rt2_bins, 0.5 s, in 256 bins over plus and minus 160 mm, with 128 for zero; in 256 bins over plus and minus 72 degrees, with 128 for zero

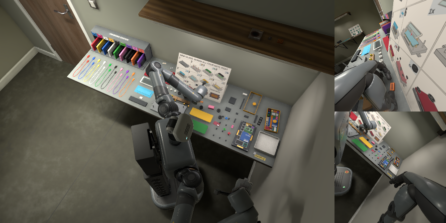R 276 -317 1179, -4 -24 -97, 65 73 -21, 96, tips 17 -13 122, 29 106 123, 6 107 125, -18 107 121. L 252 481 805, 14 16 -98, 84 -55 3, 16, tips 17 -24 107, 26 -68 109, 6 -44 75, -13 -40 66. Base. Camera 14 -427 2304, 2 48 -88, 98 -20 -8

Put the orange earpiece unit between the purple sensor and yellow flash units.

0 128 128 128 128 128 128 0 128 128 128 128 128 128 128 128 128 128 128 128 128 128 127 128 128 128 217 128 127 128 128 130 128 128 128 128 128 128 128 128 128 128
